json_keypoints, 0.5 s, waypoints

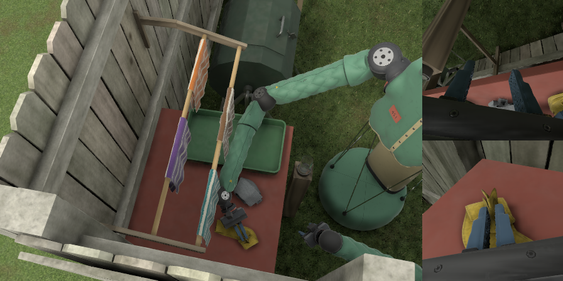R 906 54 36, -3 91 -41, 100 3 0, 9. L 650 155 55, 7 -48 -87, 99 15 0, 49. Base. Camera 1053 346 1820, -12 -40 -91, -89 45 -8
{"right": {"points": [909.4, -55.2, 85.1, 891.7, 53.8, 36.0, 920.9, 54.6, 36.0]}, "left": {"points": [641.0, 212.8, 159.6, 683.8, 160.3, 54.7, 615.8, 150.3, 54.5]}, "base": [0.0, 0.0, 0.000]}

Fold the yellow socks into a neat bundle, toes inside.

{"right": {"points": [909.5, -62.3, 83.5, 880.1, 46.3, 34.3, 932.4, 47.9, 34.3]}, "left": {"points": [641.0, 212.9, 159.5, 683.8, 160.3, 54.6, 615.7, 150.4, 54.5]}}
